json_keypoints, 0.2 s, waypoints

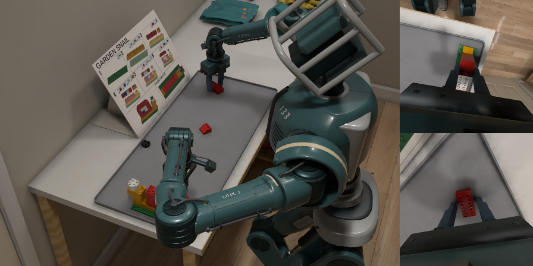R 427 -522 24, -1 1 -100, -56 -83 0, 46. L 376 134 109, 2 1 -100, 21 98 1, 31. Base. Camera 72 1073 1188, 19 -73 -65, -97 -25 -1
{"right": {"points": [428.0, -522.9, 143.9, 445.9, -494.6, 24.0, 408.5, -549.5, 23.8]}, "left": {"points": [373.9, 132.5, 229.0, 381.0, 158.4, 109.3, 370.6, 108.7, 108.7]}, "base": [0.0, 0.0, 0.000]}

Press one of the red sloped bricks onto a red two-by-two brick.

{"right": {"points": [427.6, -523.4, 143.1, 445.7, -495.1, 23.2, 408.3, -550.0, 23.1]}, "left": {"points": [373.7, 132.4, 227.0, 379.6, 157.2, 107.3, 369.9, 110.9, 106.6]}}
